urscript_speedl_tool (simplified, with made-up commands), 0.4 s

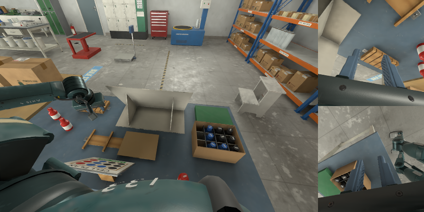R 440 260 59, 0 100 0, -39 0 -92, 27. L -305 409 413, -14 90 42, -95 0 -31, 42. Base. Head 23 43. Camera 585, 0 68 73, 100 0 0

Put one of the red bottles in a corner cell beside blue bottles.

right: speedl(in_tool([0.000, 0.000, 0.000, 0.00, 0.00, 0.00]), a=5)
right: rq_move(193)
left: speedl(in_tool([-0.151, 0.226, 0.088, -0.11, 0.00, -0.21]), a=5)
left: rq_move(158)
set_base([0.000, 0.000, 0.000])
set_head([0.00, 0.00])
